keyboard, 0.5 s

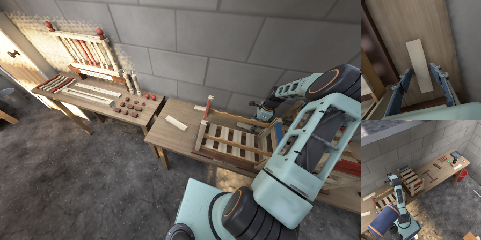R 491 681 467, -1 100 0, 39 0 92, 60. Base. Camera 714, 0 80 61, 100 0 0

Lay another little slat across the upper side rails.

> a1 f9 x40
